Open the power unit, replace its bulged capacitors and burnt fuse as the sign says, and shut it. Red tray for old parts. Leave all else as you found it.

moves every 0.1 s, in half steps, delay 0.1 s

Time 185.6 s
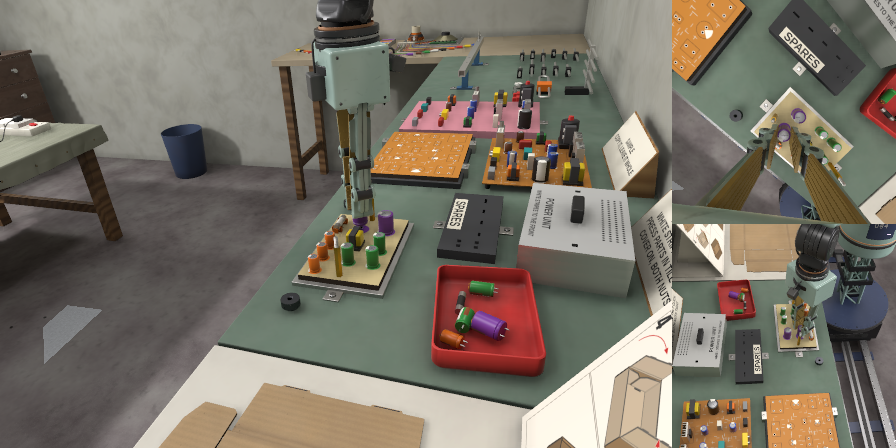C528 R508585429500600500526500403023e456402390

R500512500
R500512500
R500514500
R500518500
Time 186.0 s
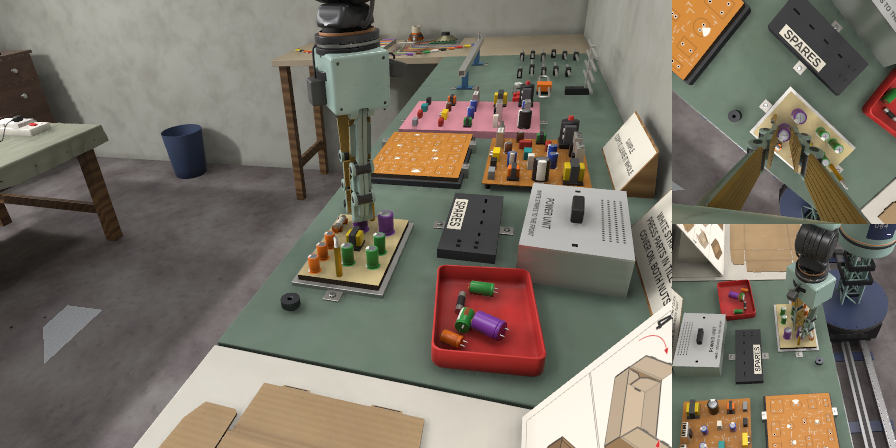C528 R508587429500600500526500403023e457404390

R500518500
R500516500
R498514500
hold
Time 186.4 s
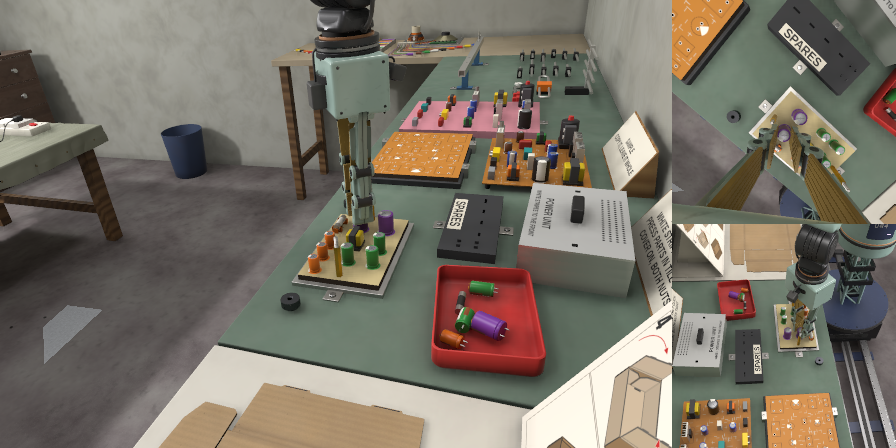C528 R508588429500600500526500403023e458404391

hold
R500512500
R500510500
R500506500
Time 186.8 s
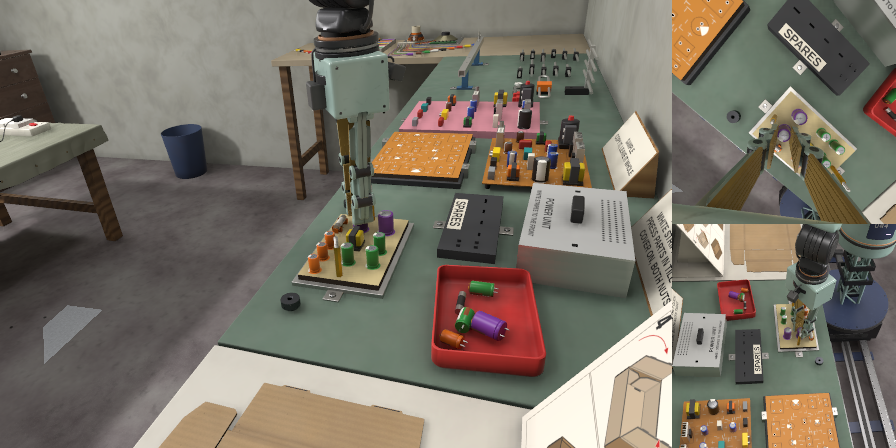C528 R508588429501600500526500403023e458404391

R500502500
R500500500
R500498500
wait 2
R498498500500498500510
R498498500500498500506
hold
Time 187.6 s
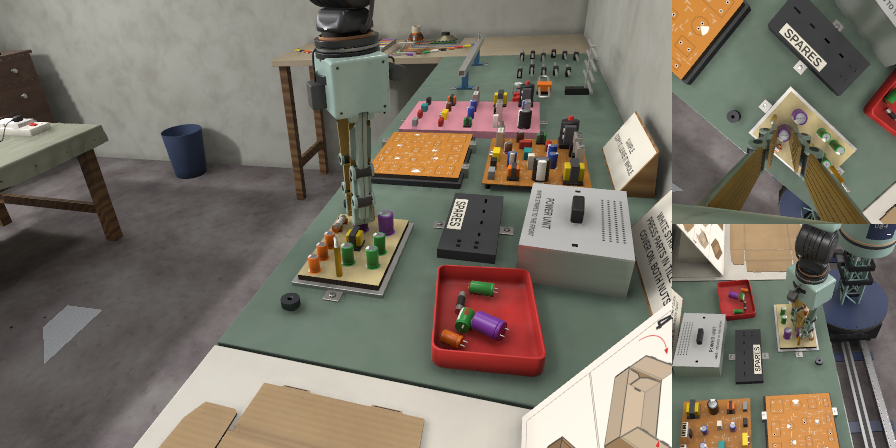C528 R508588429501600500526500404023e458404391

R500498500
hold
hold
hold
